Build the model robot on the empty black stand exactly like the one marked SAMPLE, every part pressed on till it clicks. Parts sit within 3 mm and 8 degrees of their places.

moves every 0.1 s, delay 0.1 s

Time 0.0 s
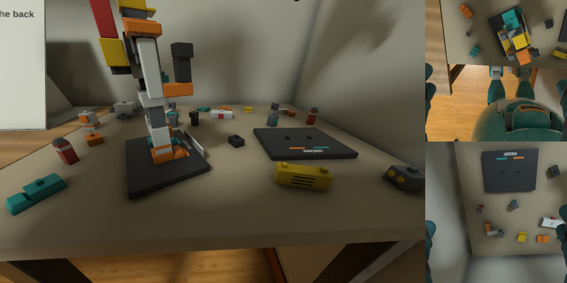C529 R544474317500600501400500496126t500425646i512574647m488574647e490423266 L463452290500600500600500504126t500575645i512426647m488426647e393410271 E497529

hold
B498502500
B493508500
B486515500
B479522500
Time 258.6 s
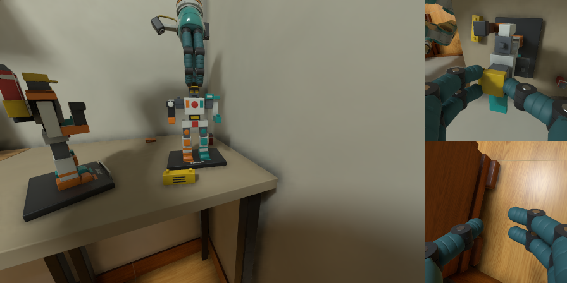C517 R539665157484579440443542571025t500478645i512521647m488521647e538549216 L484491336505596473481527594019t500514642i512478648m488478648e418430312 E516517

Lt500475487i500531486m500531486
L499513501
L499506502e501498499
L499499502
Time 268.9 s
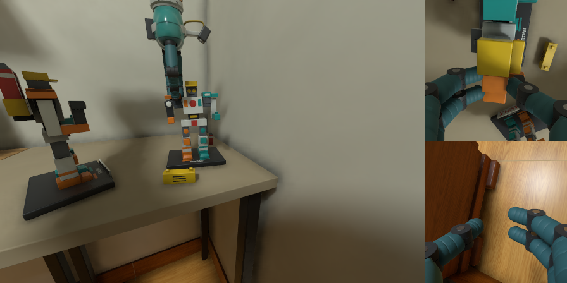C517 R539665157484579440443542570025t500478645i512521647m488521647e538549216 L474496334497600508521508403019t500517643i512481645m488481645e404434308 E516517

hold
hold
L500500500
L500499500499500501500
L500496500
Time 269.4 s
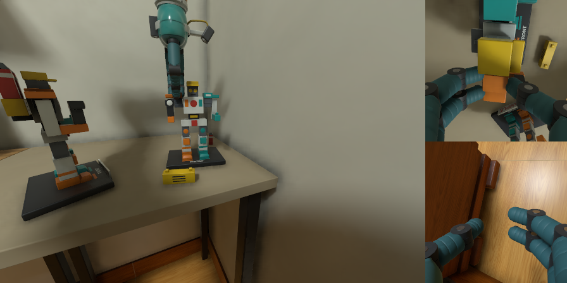C517 R539665157484579440443542571025t500478645i512521647m488521647e538549216 L474496334496600507521508403019t500518643i512481645m488481645e405434308 E516517

L501495500
hold
hold
L500498500
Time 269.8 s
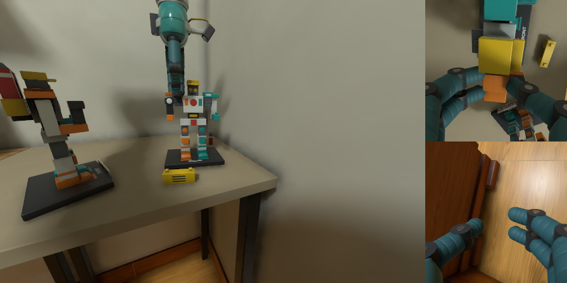C517 R539665157484579440443542571025t500478645i512521647m488521647e538549216 L474495334495600507521507403019t500518644i512481646m488481645e405433308 E516517

hold
L500500500t500486495i500511497m500511497
L500503500t500500501i500501500m500501500
L500504499t500501500i500499500m500499500
Lt500502500i500497500m500497500
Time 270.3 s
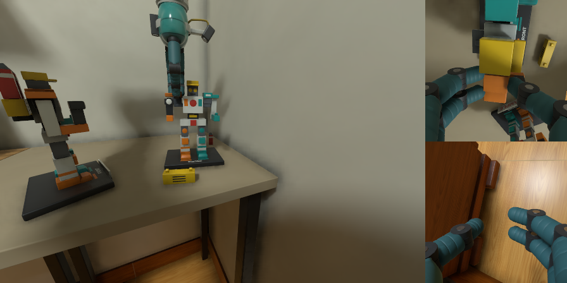C517 R539665157484579440443542571025t500478645i512521647m488521647e538549216 L474495334495600507521508403023t500520645i512480646m488480646e405434308 E516517

L501499501t500501499
L501491501
L500481498500503501500e501490496
L500471495501509501500e501487494
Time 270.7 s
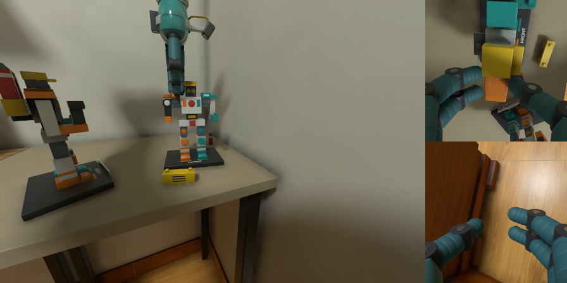C517 R539665157484579440443542571025t500478645i512521647m488521647e538549216 L474491333495600507520508402026t500521644i512478646m488478646e406432307 E516517

L502471488501520501500t500509500i500491500m500492500e499489494
L503480479502534503500t500519501i500482500m500483500e497493495
L505489473502542504500t500523502i500479501m500479501e498495496
L505496469502545506500t500517501e499496497
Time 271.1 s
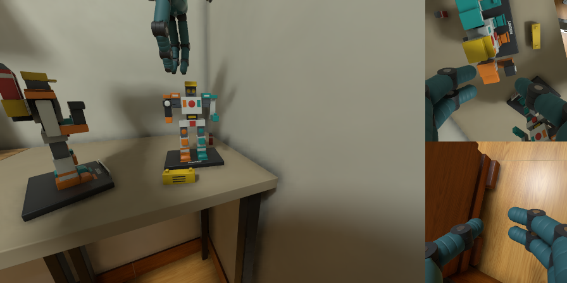C517 R539665157484579440443542570025t500478645i512521647m488521647e538549216 L475482325496599512474510404055t500537645i512464646m488465646e404428305 E516517

L506501469503545506500i500491500e500498499
L506506470503545506500m500496500e502500501
L505513472502544508500e504501503
L504519476503544509500t500501500e506503505
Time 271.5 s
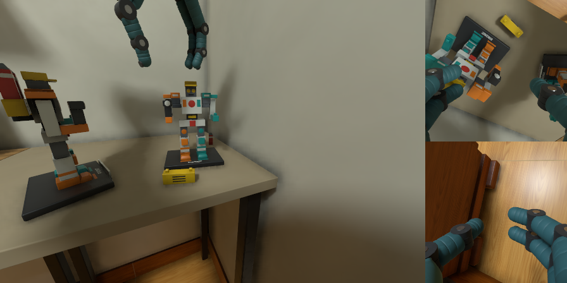C517 R539665157484579440443542571025t500478645i512521647m488521647e538549216 L478485312496598519418508443072t500545645i512455647m488456647e405428305 E516517

L503526483503544509500e506508507
L502533490502543510500e505511509
L500541496502533508500
L500547499501515504500
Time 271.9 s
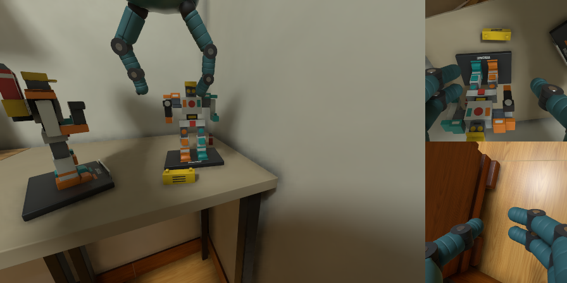C517 R539665157484579440443542571025t500478645i512521647m488521647e538549216 L478499307497597526400496501073t500546645i512455647m488456647e408433309 E516517

L500546500500503501500
L500540500
L500530500
L500522500e505508504
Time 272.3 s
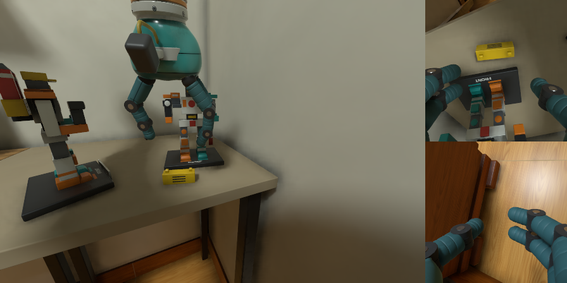C517 R539665157484579440443542571025t500478645i512521647m488521647e538549216 L478516307496597526400495504073t500546645i512455647m488456647e411442314 E516517

L500513500e502503502
L500505500e500502501
hold
hold
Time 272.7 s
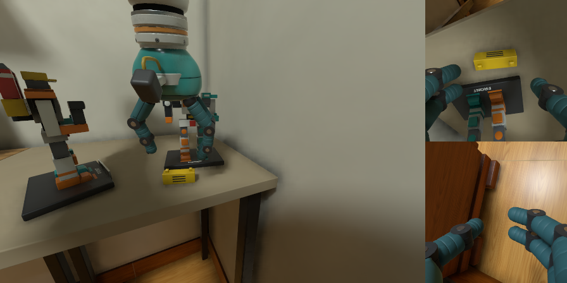C517 R539665157484579440443542571025t500478645i512521647m488521647e538549216 L478520307497597526400495504073t500546645i512455647m488456647e412443314 E516517

L500510500
L500520500
L499525500
L500524500
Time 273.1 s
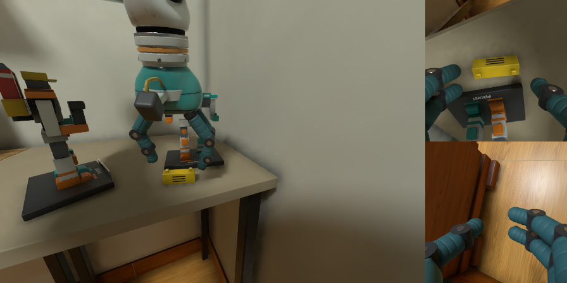C517 R539665157484579440443542570025t500478645i512521647m488521647e538549216 L478527307497597526400495504073t500546645i512455647m488456647e413448316 E516517

L500519500
L500512500
L500506500
hold
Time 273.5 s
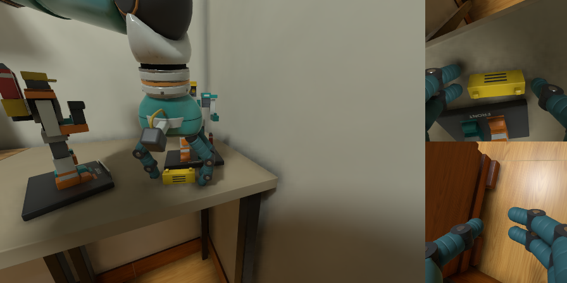C517 R539665157484579440443542571025t500478645i512521647m488521647e538549216 L478533307497597526400496504073t500546645i512455646m488456647e414452317 E516517

hold
Lt500496500i500505500m500504500
Lt500495500m500505500
Lt500495500
Lt500495500i500505500m500505500
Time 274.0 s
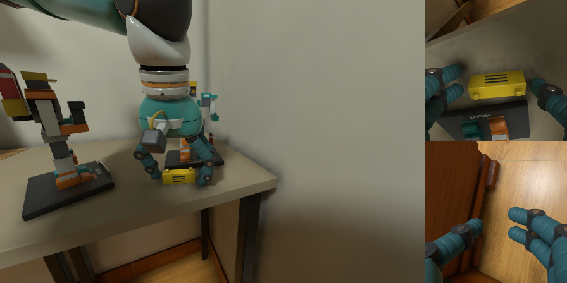C517 R539665157484579440443542571025t500478645i512521647m488521647e538549216 L478533307497597526400496504067t500542645i512458646m488459647e414452317 E516517

Lt500495500i500505500m500505500
Lt500495500i500505500m500505500
Lt500495500i500505500m500505500
Lt500499500i500505501m500501500
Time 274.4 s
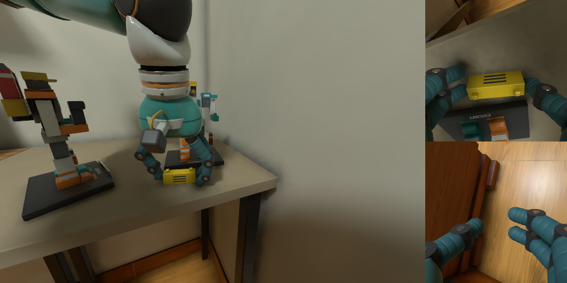C517 R539665157484579440443542571025t500478645i512521647m488521647e538549216 L478533307497597526400496504058t500538646i512461646m488463647e414452317 E516517

Lt500501500i500505501
Lt500501500i500505501
Li500505500
Li500505500
Li500506500
hold
Li500505500
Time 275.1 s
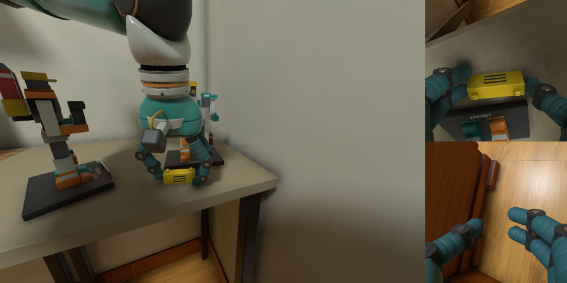C517 R539665157484579440443542571025t500478645i512521647m488521647e538549216 L478533307497597526400496504056t500538646i512468647m488463647e414452317 E516517

Li500506500
hold
Li500506500
Li500506500
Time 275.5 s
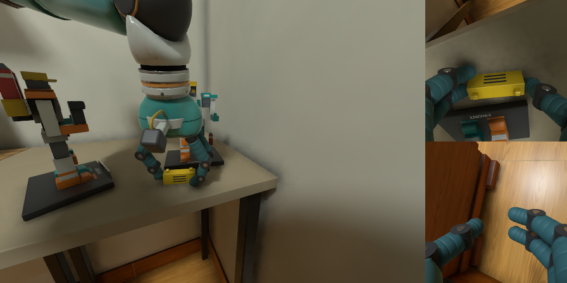C517 R539665157484579440443542571025t500478645i512521647m488521647e538549216 L478533307497597526400496504053t500538646i512472647m488463647e414452317 E516517

Li500506500
Li500506500
Li500506500
Li500506500
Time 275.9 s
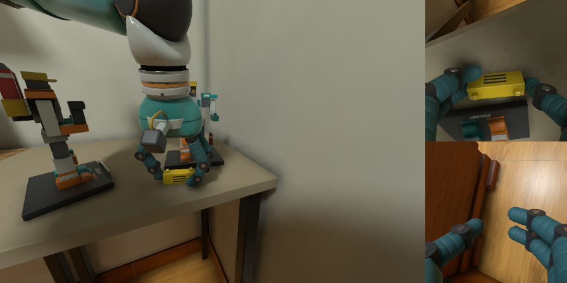C517 R539665157484579440443542571025t500478645i512521647m488521647e538549216 L478533307497597526400496504050t500538646i512478647m488463647e414452317 E516517

Li500506500
Li500506500
Li500506500
Li500506500
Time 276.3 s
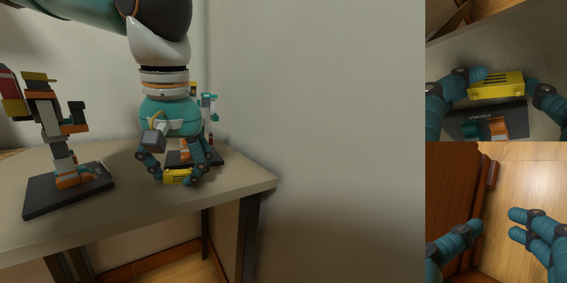C517 R539665157484579440443542571025t500478645i512521647m488521647e538549216 L478533307497597526400496504047t500538646i512485647m488463647e414452317 E516517

Li500506500
Li500506500
Li500506500
Lt500499500i500501500
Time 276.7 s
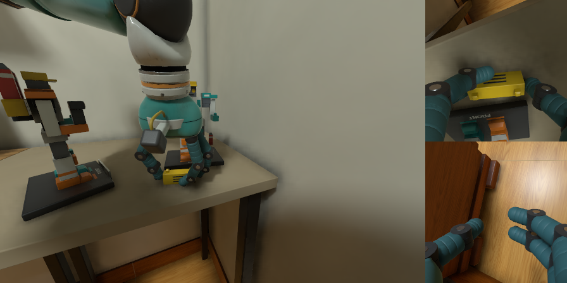C517 R539665157484579440443542571025t500478645i512521647m488521647e538549216 L478533307497597526400496504044t500538646i512492647m488463647e414452317 E516517

Lt500488498i500507496m500509499
Lt500477494i500513492m500517496
Lt500471491i500518489m500523494
Lt500474492i500513493m500525494
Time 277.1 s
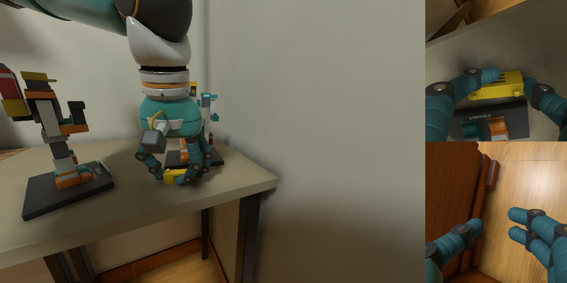C517 R539665157484579440443542571025t500478645i512521647m488521647e538549216 L478533307497597526400496504034t500533645i512501642m488462647e414452317 E516517

Lt500476493i500508497m500531493
Lt500477493i500501502m500534492
Lm500535491
hold
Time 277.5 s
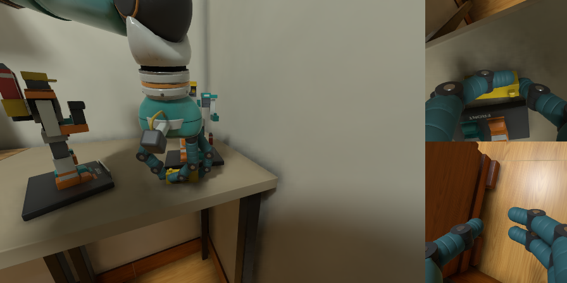C517 R539665157484579440443542571025t500478645i512521647m488521647e538549216 L478533307497597526400496504028t500530644i512510639m488460647e414452317 E516517

L500499500
L500492500
L500483500
L500471501
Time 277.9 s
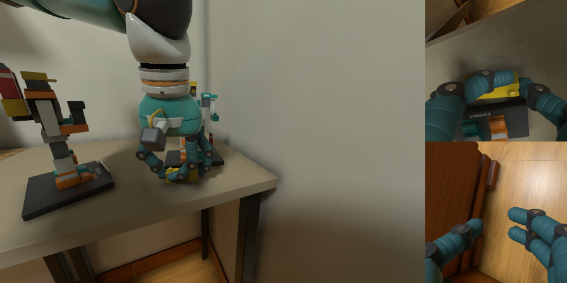C517 R539665157484579440443542570025t500478645i512521647m488521647e538549216 L478531307497597526400496504028t500530644i512510639m488460647e414450316 E516517

L500460501t500479493i500496502m500533492e493474491
L500451500t500485496i500492504m500529494e492469488
L500446499500498500500e490470487
L500446500498489497500t500484496i500494504m500530494e491473485
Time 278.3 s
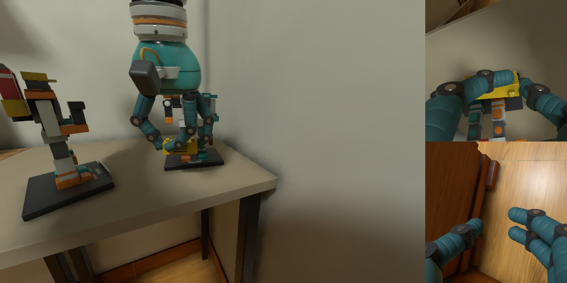C517 R539665157484579440443542571025t500478645i512521647m488521647e538549216 L478512307497596526400496503029t500530644i512508640m488460647e410437311 E516517

L500452501497479494500t500481494i500499501m500531492e491478486
L500461503495467492500t500478493i500504499m500533492e492484489
L500471505494458491500t500476492i500505497m500534491e494489492
L501476509494455491500i500505497e496492494
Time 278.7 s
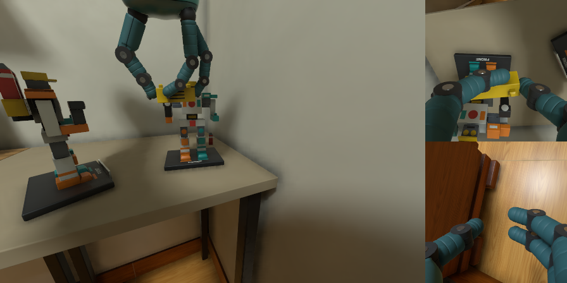C517 R539665157484579440443542571025t500478645i512521647m488521647e538549216 L478493308497598519406504465030t500531645i512506641m488461647e406430306 E516517

L501479513494454492500t500475492e497495496
L501481516493454493500e499494496
L501483519493454495500
L501486521493454497500
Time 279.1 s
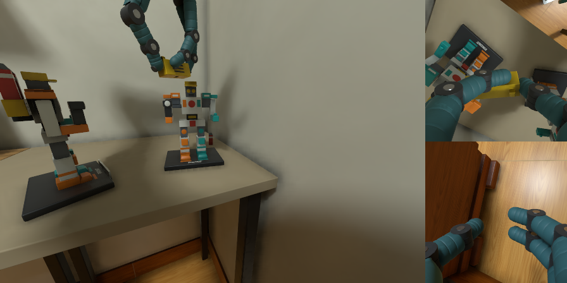C517 R539665157484579440443542570025t500478645i512521647m488521647e538549216 L479483314499600508452506412029t500530645i512507641m488461647e405427305 E516517

L502488522494454497500
L502490524494454499500e507496501
L502491524493454500500e510495502
L502492524493454501500e511496503
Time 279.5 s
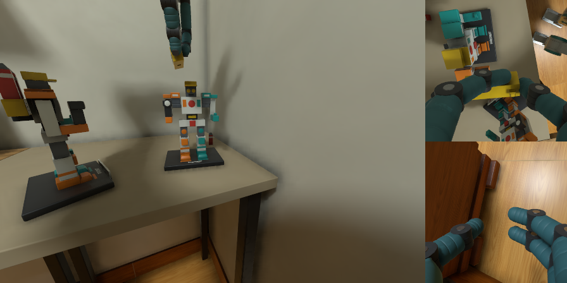C517 R539665157484579440443542570025t500478645i512521647m488521647e538549216 L480478323500600497521497402029t500530645i512507641m488461647e409426306 E516517

L501493525493453503500e514496504
L501495526493454504500e516497505
L502497526493455505500e517498505
L502499525492454506500e519499506
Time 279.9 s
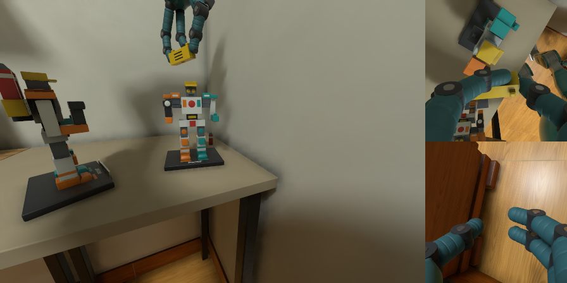C517 R539665157484579440443542571025t500478645i512521647m488521647e538549216 L480475334501599486580490440029t500530645i512507641m488461647e415425308 E516517

L502505524493456507500
L501520521494464507500
L501534516495473506500
L500538509498485504500t500478493i500502500m500533492
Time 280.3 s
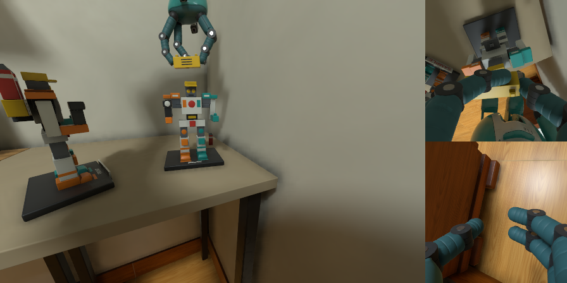C517 R539665157484579440443542571025t500478645i512521647m488521647e538549216 L481481344502597476600497497029t500530645i512507641m488461647e422429312 E516517

L500536503t500484496i500498502m500528494
L500528500
L500519500e499505502
L500509500i500498501
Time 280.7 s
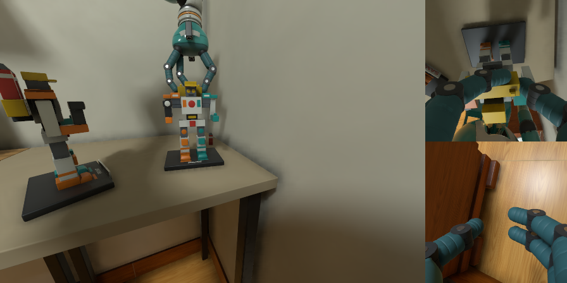C517 R539665157484579440443542570025t500478645i512521647m488521647e538549216 L481495345502597475600499505030t500531645i512506642m488461647e421433313 E516517

hold
L500500500500500499500
L500500500
hold
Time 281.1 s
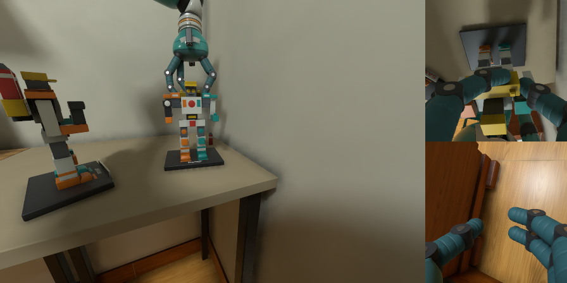C517 R539665157484579440443542571025t500478645i512521647m488521647e538549216 L481497345503597475600498505030t500531645i512506642m488461647e421433313 E516517

L501501498
L501502496
L500502496500500499500
L500502497
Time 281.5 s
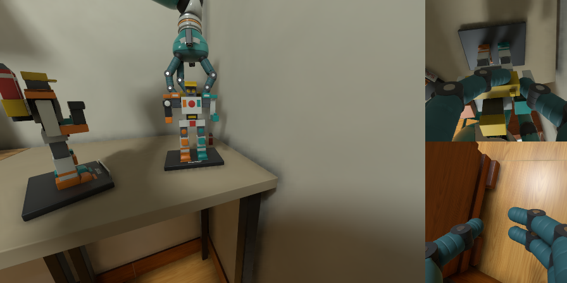C517 R539665157484579440443542571025t500478645i512521647m488521647e538549216 L481497344503597475600498505030t500531645i512506642m488461647e420433313 E516517

L500504498
L500506500
L500508501
L500509501499500499500
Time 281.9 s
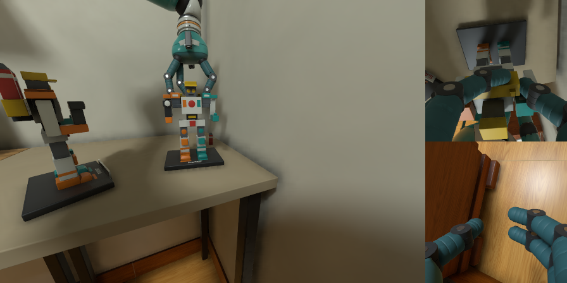C517 R539665157484579440443542571025t500478645i512521647m488521647e538549216 L481499344504597475600497505030t500531645i512506642m488461647e420434314 E516517

L500511502496500499500
L499516502494499499500t500481494i500501500m500530493
L500516501t500478493i500503499m500532492
L499516500498500500500t500474491i500508495m500529495
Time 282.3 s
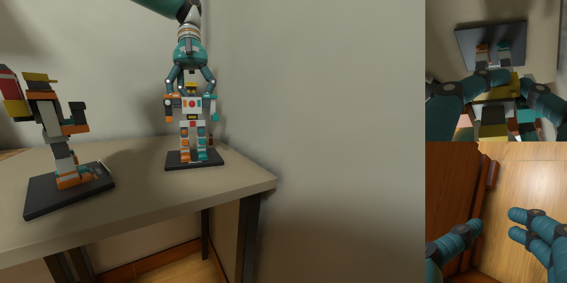C517 R539665157484579440443542571025t500478645i512521647m488521647e538549216 L481501345506595471600496506030t500531645i512506641m488461646e421437315 E516517

Lm500529495
L500512498
L500504497503500502500
L500497496506500502500
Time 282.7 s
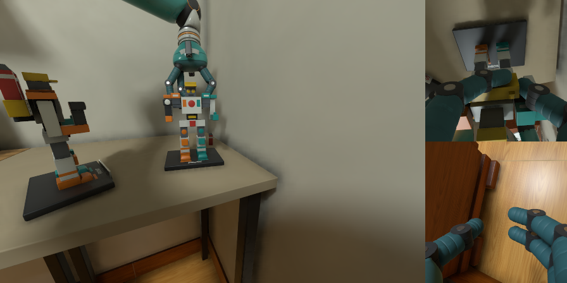C517 R539665157484579440443542571025t500478645i512521647m488521647e538549216 L482501345505595470600496506028t500529644i512507641m488459646e421436315 E516517

L499497497505500501500
hold
hold
L500497500e499495497
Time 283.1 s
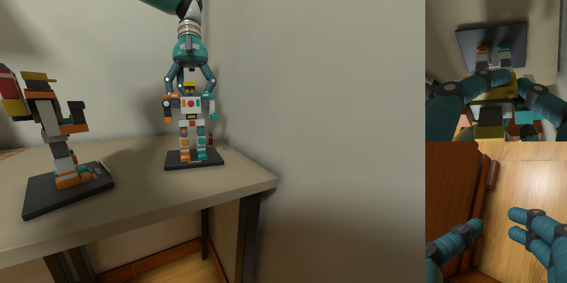C517 R539665157484579440443542571025t500478645i512521647m488521647e538549216 L481500344504597476600498505028t500528644i512507641m488458647e420435314 E516517

L500495500t500477492m500532493
L500495500501500500500
hold
hold
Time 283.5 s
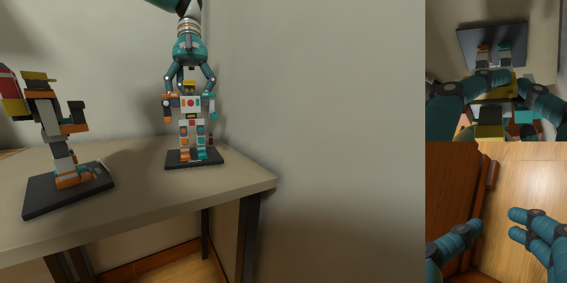C517 R539665157484579440443542570025t500478645i512521647m488521647e538549216 L481499344504597476600498506028t500528644i512507641m488458647e420433313 E516517

hold
L500501500t500483495i500505497m500525496
L500503500t500494499i500502499m500509500
L500503499t500501500i500499500m500499500
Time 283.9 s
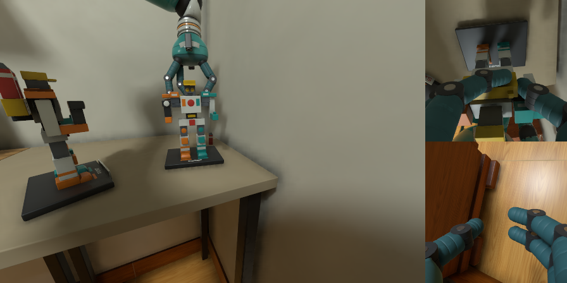C517 R539665157484579440443542571025t500478645i512521647m488521647e538549216 L481499344504597477600497506028t500529644i512508641m488458647e420433313 E516517

L499501499t500502500i500497500m500498500
L499494499t500503500i500496501m500497500
L500485499t500503500i500494501m500496500
L500472499t500513501i500477504m500488500
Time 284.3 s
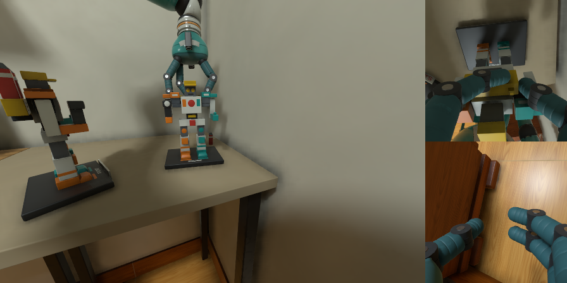C517 R539665157484579440443542570025t500478645i512521647m488521647e538549216 L481497344504597477600497506035t500533644i512504641m488455647e420432313 E516517

L497463498t500499501i500473505m500504500
L486462491t500489501i500479505m500511500
L473466483500501500500t500488500m500511499
L461479476t500488500i500497501m500511500e462489480
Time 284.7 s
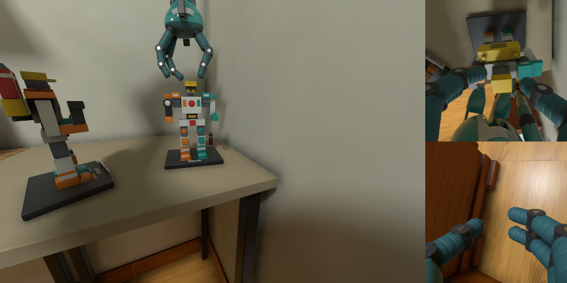C517 R539665157484579440443542571025t500478645i512521647m488521647e538549216 L475481340504597477600497505041t500528646i512480647m488460647e413427308 E516517

L455492472500501501500t500494500m500512500
L453499471500501501500t500495500m500512500
L453502471500502501500m500512500
L452502471t500495499i500504499m500503499
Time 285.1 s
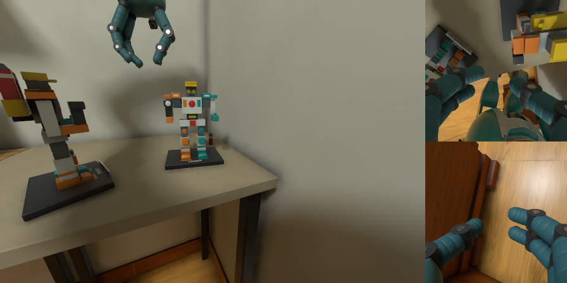C517 R539665157484579440443542570025t500478645i512521647m488521647e538549216 L455479327503597478600498503029t500522646i512480647m488472647e393428297 E516517

L452502470500501501500t500485495i500511496m500509497
L453502470500501501500t500501500i500500499m500505500
L452502470500502501500t500504501i500497501
L452502471
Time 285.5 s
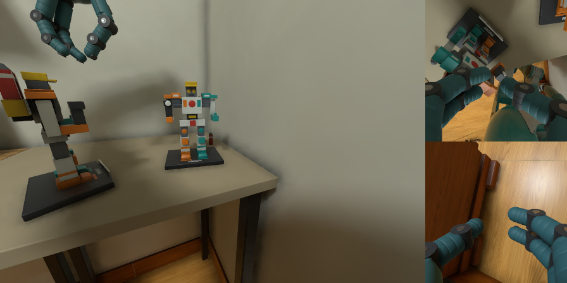C517 R539665157484579440443542571025t500478645i512521647m488521647e538549216 L434480314502598479600499501020t500518645i512483645m488479646e374437282 E516517

L453503471499501500500
L452503470499502501500m500501500
L452504470500502501500e478522454
L454508472500502501500e482518451
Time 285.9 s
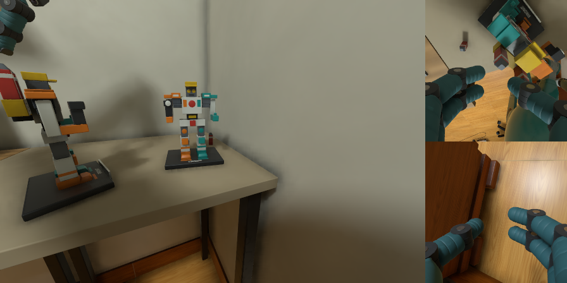C517 R539665157484579440443542570025t500478645i512521647m488521647e538549216 L413481301501598479600498499024t500521645i512480647m488480647e362448263 E516517

L456516473e487512448
L468531480e493503452
L479544487e499492461
L490550494500501501500e503484476
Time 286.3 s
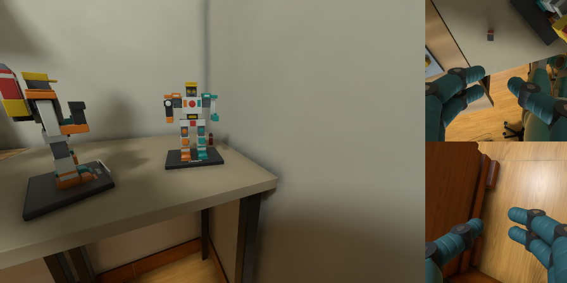C517 R539665157484579440443542571025t500478645i512521647m488521647e538549216 L398494292501598478600499498024t500521645i512480647m488480647e359449242 E516517

L497550499
L500544501
L500536501
L500527500
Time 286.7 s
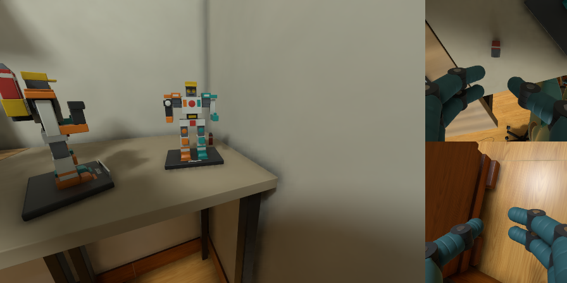C517 R539665157484579440443542571025t500478645i512521647m488521647e538549216 L398514291500598478600500497024t500521645i512480647m488480647e360445241 E516517

L500518500
L500509500
hold
hold
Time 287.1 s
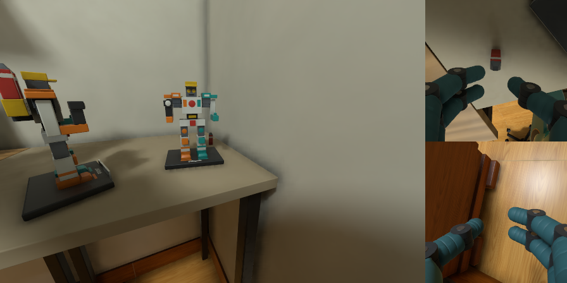C517 R539665157484579440443542571025t500478645i512521647m488521647e538549216 L398519291500598478600499497024t500521645i512480647m488480647e360445242 E516517

L500507500e499504501
L500516500
L500519500
L500518500
